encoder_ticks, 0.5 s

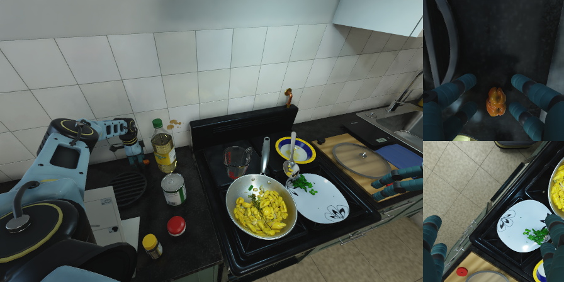R joints 133 33 -136 86 -53 76 124, 526 -217 318, 0 0 -100, 0 100 0, 112, tips 19 -66 131, 19 66 131, -19 66 131, -19 -66 131. L joints 77 67 -121 41 -59 56 17, 413 657 36, 3 4 -100, 64 77 5, 38, tips 19 27 131, 19 -27 131, -19 -27 131, -19 27 131. Torso joints 864. Base. Head 33 41. Camera 126 48 666, 63 41 -66, 54 -84 0
3558,2420,500,3026,1447,2916,3460,112,19,-66,131,19,66,131,-19,66,131,-19,-66,131,2923,2812,668,2520,1377,2681,2247,38,19,27,131,19,-27,131,-19,-27,131,-19,27,131,864,0,0,2048,2424,2514

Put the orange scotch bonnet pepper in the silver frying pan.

3558,2419,500,3026,1448,2917,3460,112,19,-66,131,19,66,131,-19,66,131,-19,-66,131,2857,2762,690,2432,1432,2680,2207,38,19,27,131,19,-27,131,-19,-27,131,-19,26,131,864,0,0,2048,2423,2513
